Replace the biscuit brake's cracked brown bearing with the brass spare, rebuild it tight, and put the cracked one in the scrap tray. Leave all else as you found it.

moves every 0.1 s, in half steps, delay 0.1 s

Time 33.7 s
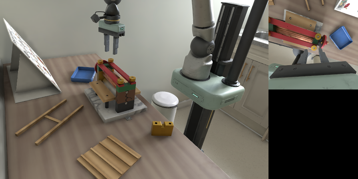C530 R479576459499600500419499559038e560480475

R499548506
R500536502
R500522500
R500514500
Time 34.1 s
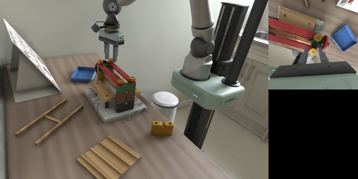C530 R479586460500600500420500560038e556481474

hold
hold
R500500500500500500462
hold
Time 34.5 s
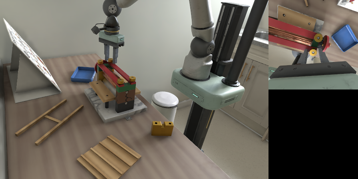C530 R479587460500600500420500560038e556482473

hold
hold
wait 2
R500500500500454500500
R500500500500408500500
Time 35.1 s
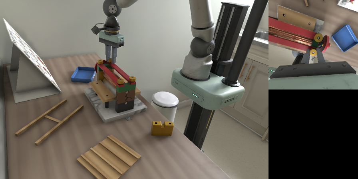C530 R479587460500600500417500556023e556482473

R500500500500390500500
R500500500500388500500
R500500500500390500500
R500500500500392500500
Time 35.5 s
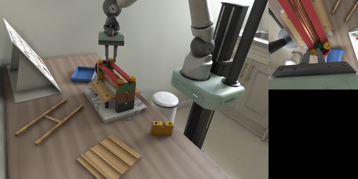C530 R479587460500600500403500477023e555481476

R500500500500392500500
R500500500500390500500
R500500500500390500500
R500500500502390500500
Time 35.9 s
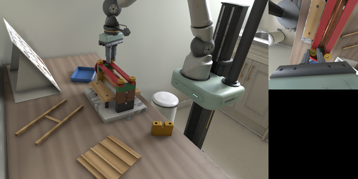C530 R479587460500600500451500413023e554481480

R500500500502390500500
R500500500500390500500
R500500502500390500500
R500500502502390500500
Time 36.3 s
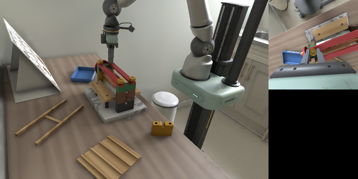C530 R479587460500600500533500405023e553481483

R500500502502392500500
R500500502500392500500
R500500502500390500500
R500500502500390502500
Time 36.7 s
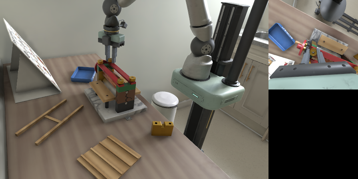C530 R479587460500600500592500460023e552481486

R500500502500390502500
R500500502500392500500e493502523
R500500502500392500500
R500500502500390502500
